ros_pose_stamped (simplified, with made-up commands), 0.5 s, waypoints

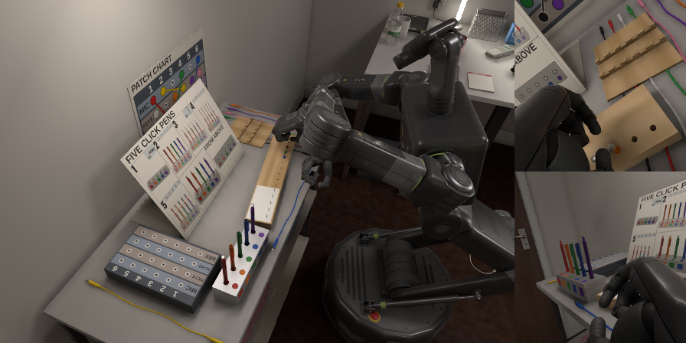R 375 110 855, 3 89 -45, 86 20 46, 4, tips 17 33 106, 18 61 108, 6 43 74, -10 40 66, -21 39 60. L 478 -112 839, 0 1 -100, -99 10 0, 8, tips 17 -30 106, 18 -63 108, 6 -43 74, -10 -40 66, -21 -40 59. Base. Camera 442 915 1695, 10 -71 -70, -99 -14 0
right_pose: {position: {x: 0.3754, y: 0.1102, z: 0.8550}, orientation: {x: -0.430, y: -0.734, z: -0.463, w: 0.249}}
right_gripper: {position: 0.0040}
right_thumb: {thumb_x: 0.0175, thumb_y: 0.0332, thumb_z: 0.1065}
right_index: {index_x: 0.0182, index_y: 0.0613, index_z: 0.1078}
right_middle: {middle_x: 0.0063, middle_y: 0.0431, middle_z: 0.0741}
right_ring: {ring_x: -0.0098, ring_y: 0.0401, ring_z: 0.0665}
right_little: {little_x: -0.0213, little_y: 0.0392, little_z: 0.0597}
left_pose: {position: {x: 0.4785, y: -0.1123, z: 0.8390}, orientation: {x: -0.670, y: 0.743, z: 0.003, w: 0.000}}
left_gripper: {position: 0.0082}
left_thumb: {thumb_x: 0.0172, thumb_y: -0.0301, thumb_z: 0.1064}
left_index: {index_x: 0.0177, index_y: -0.0633, index_z: 0.1080}
left_middle: {middle_x: 0.0064, middle_y: -0.0432, middle_z: 0.0739}
left_ring: {ring_x: -0.0099, ring_y: -0.0401, ring_z: 0.0658}
left_little: {little_x: -0.0211, little_y: -0.0396, little_z: 0.0592}
base: {forward: 0.0000, left: 0.0000, turn_left: 0.000}

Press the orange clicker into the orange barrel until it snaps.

right_pose: {position: {x: 0.3753, y: 0.1101, z: 0.8551}, orientation: {x: -0.430, y: -0.735, z: -0.462, w: 0.249}}
right_thumb: {thumb_x: 0.0175, thumb_y: 0.0333, thumb_z: 0.1065}
right_index: {index_x: 0.0182, index_y: 0.0615, index_z: 0.1078}
right_middle: {middle_x: 0.0061, middle_y: 0.0439, middle_z: 0.0744}
right_ring: {ring_x: -0.0097, ring_y: 0.0395, ring_z: 0.0661}
right_little: {little_x: -0.0210, little_y: 0.0392, little_z: 0.0600}
left_pose: {position: {x: 0.4777, y: -0.1125, z: 0.8120}, orientation: {x: -0.670, y: 0.742, z: -0.003, w: -0.001}}
left_gripper: {position: 0.0086}
left_thumb: {thumb_x: 0.0172, thumb_y: -0.0299, thumb_z: 0.1061}
left_index: {index_x: 0.0177, index_y: -0.0631, index_z: 0.1079}
left_middle: {middle_x: 0.0063, middle_y: -0.0435, middle_z: 0.0735}
left_ring: {ring_x: -0.0099, ring_y: -0.0402, ring_z: 0.0660}
left_little: {little_x: -0.0216, little_y: -0.0395, little_z: 0.0586}
